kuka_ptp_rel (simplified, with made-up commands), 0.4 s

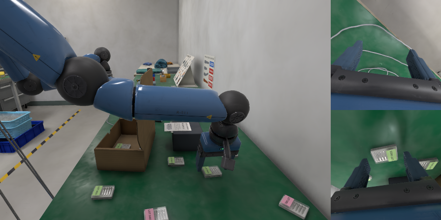R joints 29 37 47 20 -86 -93, 608 -417 34, 15 31 -94, -89 46 1, 72. L joints -2 11 104 0 -115 2, 492 200 107, 0 0 -100, 0 100 0, 94. Torso joints 713. Base. Camera 232 -735 381, 52 79 -34, 83 -55 -1

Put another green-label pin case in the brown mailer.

R: PTP_REL {A1 -0.06, A2 0.86, A3 -3.68, A4 0.07, A5 2.63, A6 -0.90}
L: PTP_REL {A1 0.01, A2 0.13, A3 -0.28, A4 0.00, A5 0.09, A6 -0.01}
